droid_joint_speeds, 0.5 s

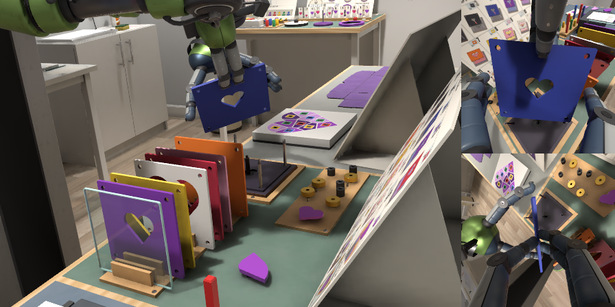R joints -20 10 83 70 -104 74, 421 88 230, -16 50 -85, 64 -61 -47, 0, tips 0 -7 144, 12 7 146, -12 7 146. L joints 16 -20 102 52 -98 -1, 406 126 178, 63 -52 -57, -74 -64 -23, 126, tips 0 82 142, 12 -81 143, -12 -81 143. Torso joints 827. Base. Camera 850 -637 414, -48 80 -36, 87 49 -8

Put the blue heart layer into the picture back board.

[0.00, 0.00, 0.00, 0.00, 0.00, 0.00, 1.00, 0.000, -0.002, 0.002, 0.000, 0.000, 0.000, 0.000, 0.000, 0.000, 0.03, 0.00, -0.03, 0.04, 0.00, -0.06, 0.10, 0.000, -0.028, 0.008, 0.000, 0.027, 0.008, 0.000, 0.027, 0.008, 0.000, 0.000, 0.000, 0.000]
